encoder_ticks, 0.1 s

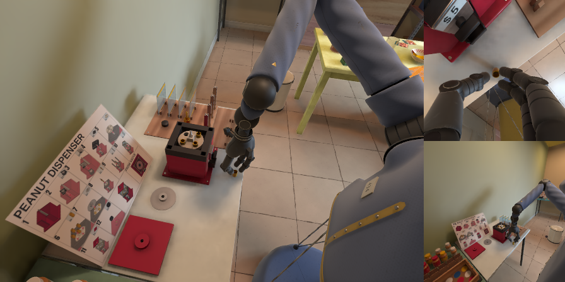R joints 123 27 -120 134 -61 12 -49, 535 -83 51, 1 0 -100, -47 -88 0, 17, tips 0 -21 177, 15 19 178, -15 19 178. Torso joints 498. Base. Camera 402 451 788, 28 -61 -74, -89 -46 5
3450,2359,687,3576,1355,2182,1486,17,0,-21,177,15,19,178,-15,19,178,498,0,0,2048

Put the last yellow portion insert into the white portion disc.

3438,2357,682,3575,1357,2167,1485,17,0,-21,176,15,19,178,-15,19,178,498,0,0,2048
